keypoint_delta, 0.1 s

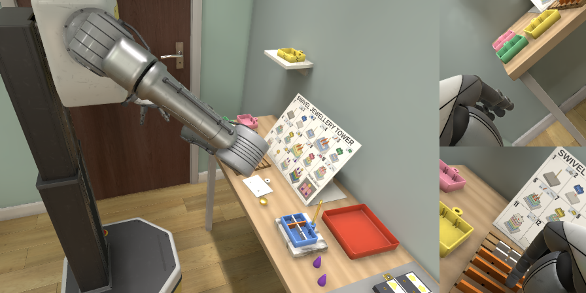R 86 680 940, 13 99 5, 90 -14 40, 3, tips 16 36 134, 17 64 136, 7 47 80, -11 44 71. L -266 717 1185, 11 99 9, -95 13 -28, 104, tips 9 10 133, 25 -112 135, 7 -113 135, -11 -113 131. Base. Camera 1550, 4 58 81, 100 -6 0

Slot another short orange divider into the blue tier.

R498500502500500504499499504t500500500i500500500m500500500r500500499 L500500500 B500500500
